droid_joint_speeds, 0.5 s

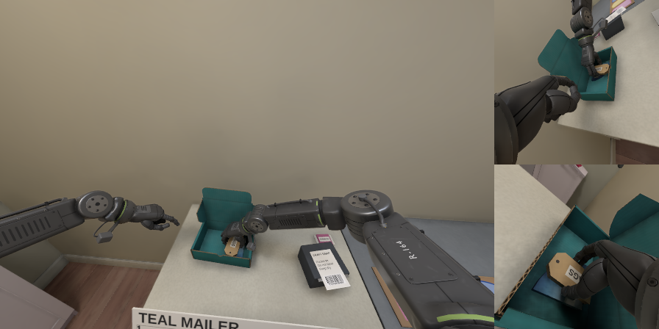R joints 78 23 -114 83 84 -24 -4, 515 10 829, 0 0 -100, 38 92 0, 47, tips 13 8 105, 20 68 105, 6 68 105, -9 36 47, -18 35 43. L joints 92 67 -107 102 116 -41 -44, 502 243 972, 3 -7 -100, -45 89 -7, 0, tips 27 -66 79, 24 -92 102, 5 -33 54, -8 -32 49, -18 -31 46. Torso joints 763. Base. Camera 143 -7 1452, 83 -8 -56, -10 -100 0

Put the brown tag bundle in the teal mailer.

[0.01, 0.01, 0.00, 0.02, -0.01, 0.00, 0.01, 0.61, 0.000, 0.000, 0.000, 0.000, 0.000, 0.000, 0.000, 0.000, 0.000, 0.000, 0.000, 0.000, 0.000, 0.000, 0.000, 0.00, 0.00, 0.00, 0.00, 0.00, 0.00, 0.00, 1.00, 0.000, 0.000, 0.000, 0.000, 0.000, 0.000, 0.000, 0.000, 0.000, 0.000, 0.000, 0.000, 0.000, 0.000, 0.000, 0.000, 0.000, 0.000, 0.000]
